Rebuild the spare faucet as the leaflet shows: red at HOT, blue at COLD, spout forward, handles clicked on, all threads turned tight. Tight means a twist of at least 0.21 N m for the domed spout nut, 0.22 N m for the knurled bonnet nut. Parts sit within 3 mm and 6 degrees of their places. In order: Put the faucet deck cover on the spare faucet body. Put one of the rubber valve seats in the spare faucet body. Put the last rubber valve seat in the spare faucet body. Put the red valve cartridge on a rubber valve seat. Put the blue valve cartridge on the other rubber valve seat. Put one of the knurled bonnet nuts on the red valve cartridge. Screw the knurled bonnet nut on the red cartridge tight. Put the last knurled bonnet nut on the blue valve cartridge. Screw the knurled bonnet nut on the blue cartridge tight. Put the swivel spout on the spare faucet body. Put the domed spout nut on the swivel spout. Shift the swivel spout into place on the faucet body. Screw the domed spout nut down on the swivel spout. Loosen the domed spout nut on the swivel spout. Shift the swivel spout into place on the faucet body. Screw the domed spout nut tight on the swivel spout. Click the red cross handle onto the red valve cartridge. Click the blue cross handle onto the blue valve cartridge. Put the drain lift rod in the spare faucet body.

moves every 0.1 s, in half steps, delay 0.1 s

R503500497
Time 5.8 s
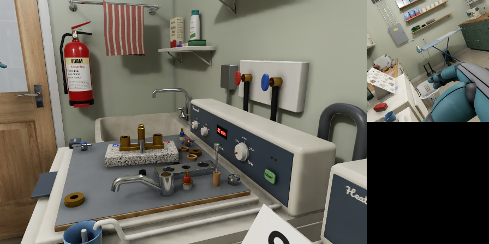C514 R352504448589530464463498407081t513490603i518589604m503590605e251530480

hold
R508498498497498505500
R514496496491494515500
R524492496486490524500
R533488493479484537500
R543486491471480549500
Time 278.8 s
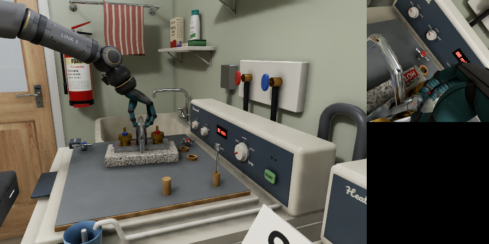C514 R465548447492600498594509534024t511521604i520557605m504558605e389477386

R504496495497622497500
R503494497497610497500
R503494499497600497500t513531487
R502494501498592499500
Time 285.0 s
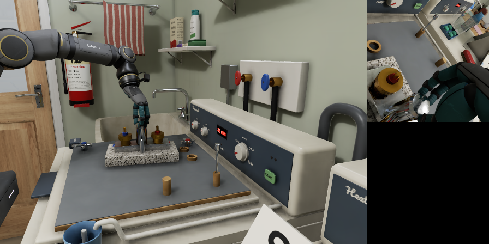C514 R465547446496600505551507414018t504525603i521556605m504554604e397493408

Rt514523492i497485495m500491496
R508500503t505508499i499495499m499497499
Rt499500500i500501500m499500500
R506498502t500499500m500501500
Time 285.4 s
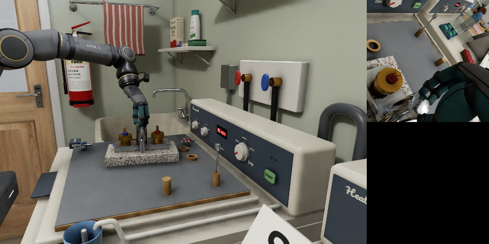C514 R465547446496600505551506414020t503524603i520557605m504554604e397493408

Rt501499500i500502500m500502500
R504496501t502498500i500502500m500502500
Rt503493500i500505500m500506500
R503492499t507492501i500505500m501508500
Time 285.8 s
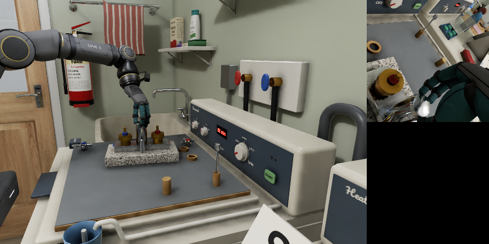C514 R465547447496600505551506414026t503521603i520560606m503558604e397493408

R503486499t508494502i500502500
R501476498t506498501m501502501
R501472498t504500501m501499501
R501478498t502501500
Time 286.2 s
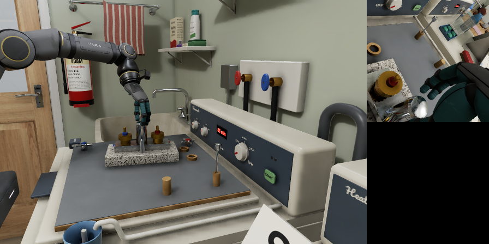C514 R466544447496600506551507414037t511515604i520563606m505565605e397493408

hold
hold
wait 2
Ri499502500m500499500
Rt500494501i498508501m499491496
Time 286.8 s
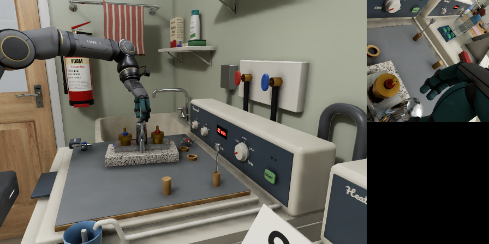C514 R466542447496600506551507414035t512515604i520563606m505563605e397493408

Rt500485501i496517501m499481483
Rt501478500i496522499m500476467
Rt501480498i495517497m501483463
Ri496509497m501494476
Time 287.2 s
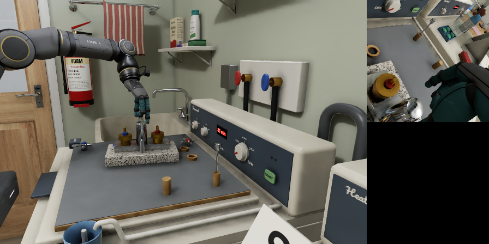C514 R466542447496600506551507414051t512498605i516583606m504540580e397493408

hold
Rm500500497
hold
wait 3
R519504507505490493500t500506501i500498500
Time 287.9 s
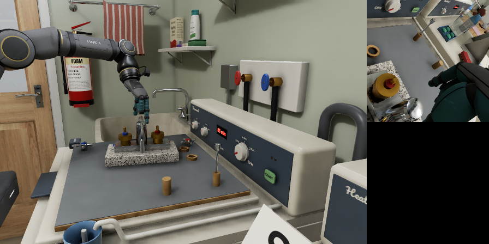C514 R466542447496600506551507414059t513490603i513585605m505537563e397493408

R538510514507478486500t500512501i500493500
R554516522511468481500t500515501i500490500
R561518525512462479500t500512500i500492499
R564520528515460478500t500511500i500491499
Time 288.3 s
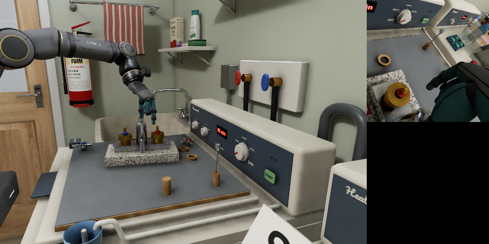C514 R471544450502600509561506421041t513503605i513576606m505537563e397493408

R566520529517458476500t500512500i500489500
R566522529519458477500t500501500i500498500
R566522529520458480500t500509499i500491499m500500498
R566524529522458480500t500499500i500498500m500500499
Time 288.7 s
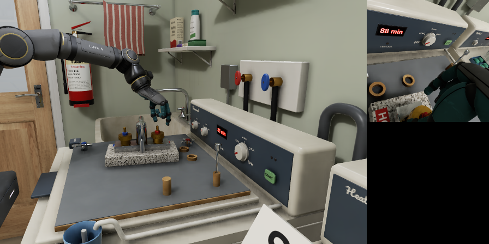C514 R482548455511598519577504437028t513512605i513567605m505537563e398492406

R566524530521458482500t500503500i500495500
R564526528523458483500t500505500i500495500
R564530530523458483500t501519496i502482496m500500498
R559534530524458486500t500501500i500499500m500500501
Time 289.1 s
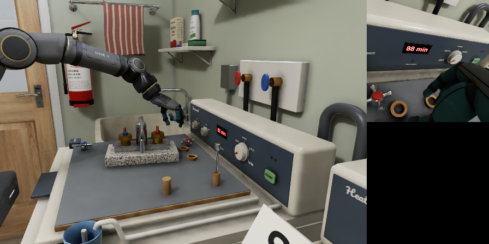C514 R492552460513594533590503456019t513517604i513560605m505537562e402493404

R555540531524460487500i499505501
R542542530521470490500
R528542527515480493500
R516532521510488495500t500499500
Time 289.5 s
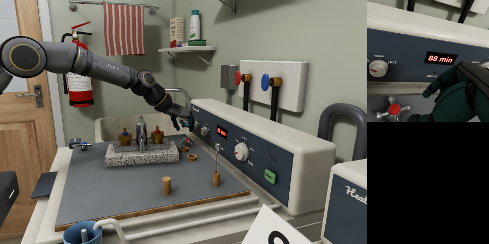C514 R500558466511588546597501475019t513517605i513561605m505537563e408497402

hold
hold
hold
hold
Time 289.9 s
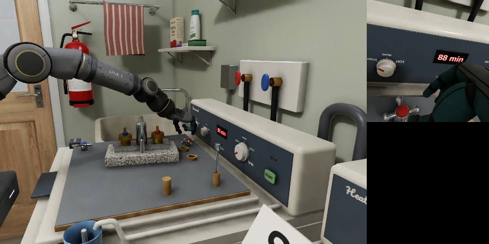C514 R501561468511587549598500479020t513517604i513562606m505537563e410500402

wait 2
R502514507500504500500
R503530516500506500500
R504544525500506500500
R505548527500506500500
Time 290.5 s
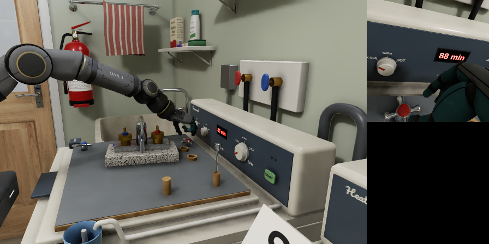C514 R501563469511587549597500477020t513517604i513562606m505537563e410501403

R506542524
R504534518
R502522511
hold
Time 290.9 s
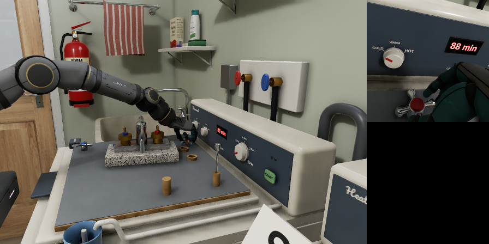C514 R502570473512587548597500475020t513517604i513562606m505537563e411508408

hold
hold
hold
R501498498t500503500i500497500
Rt500505500i500494500
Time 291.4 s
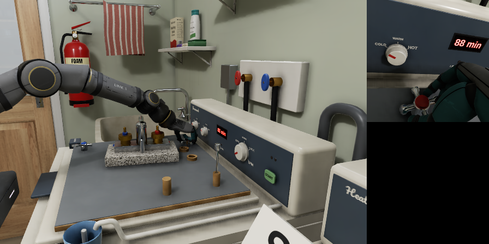C514 R502572474512587548597500475020t513517604i513562606m505537563e412509408

Rt500505500
Rt500505500i500494500
Rt500504500i500494500
Rt500504500i500496500
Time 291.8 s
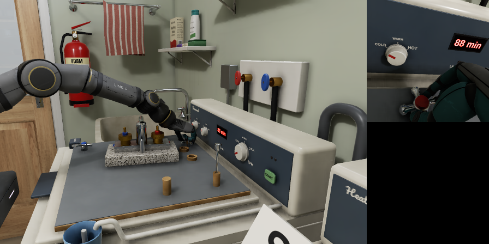C514 R502571474512587548597500475011t513523604i513556606m505537563e412509408

R500498500t500505499i501492498
Rt502519493i504479491m500500498
Rt503532485i506468483m500500497
R501498498t504536481i506466479
R501496498t504533484i504468482m500500497
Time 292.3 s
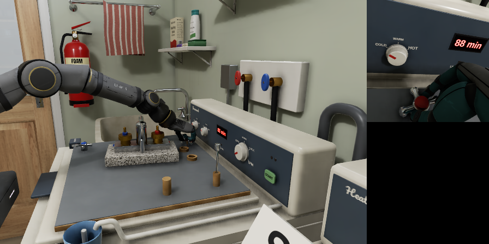C514 R502571474512587548597500475008t513524604i515552605m505537561e412509408

R499484496t505525489i504475488
R498470495500502500500t504518494i502481493m500500497
R488452485500506500500t504516495i502483494
R479440477500512500500i503484494m500500497
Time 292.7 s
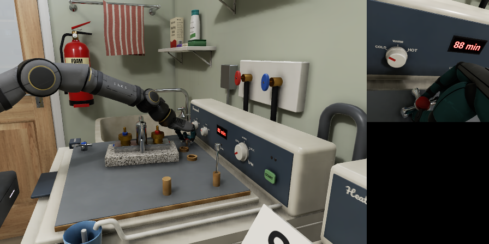C514 R502570474513587548597500475008t512524604i513552605m505537558e411508408

R464426464500518500500i503483494e457426482
R450420450500522500500
R438414437500526500500t503519493i503482493m500500498
R430412430500528500500t503523491i504478491
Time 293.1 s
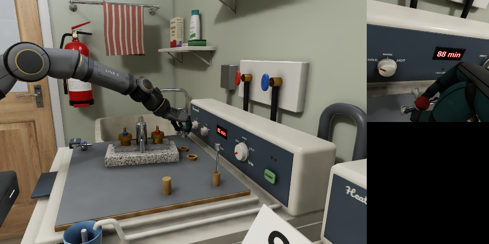C514 R498560469517587547594500467009t513524604i513553605m505537555e406498406

R426414424499528502500t504527489i505475488m500501498
R426422424499528502500t504529487i506472486
R431436428499526502500t504532485i507469483
R439454435499524502500t504535482i507466480
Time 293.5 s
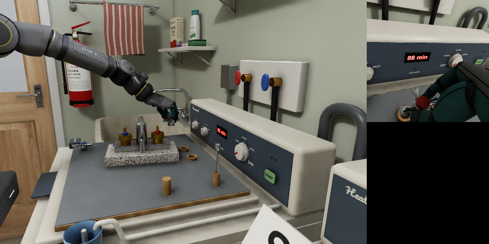C514 R487546458523586545589500454008t514525604i513552605m505538553e393484400

R453482449499518502500
R468508465499512502500
R483516481i507466480
Rt503529487i505471485
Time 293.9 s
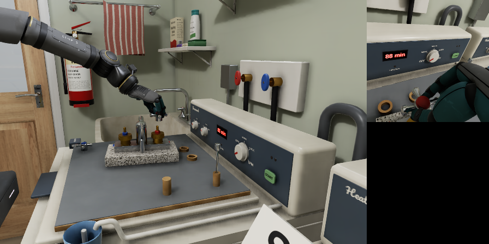C514 R478542449528586542583501444008t513525604i513552605m505538553e385478394

Rt503522492i504478491m500500499
Rt502516495i503483494
Ri503483494
hold
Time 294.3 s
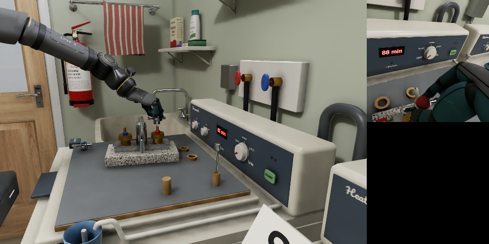C514 R477543449528587541582501443009t514525604i513553605m505538552e385478394

hold
hold
R503500499498502499500
R503502499
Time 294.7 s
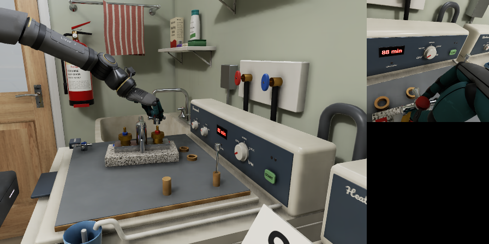C514 R477543449528587541582501443009t514524604i513553605m505538552e385478394

R503506499
R503510499
R503512499
R501512498
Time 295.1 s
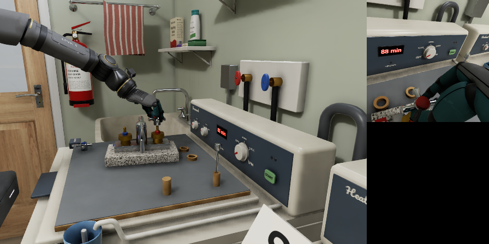C514 R478544449528587540582500443009t514524604i513553605m505538552e385478395

R501512498
R501510498
R501508498
hold
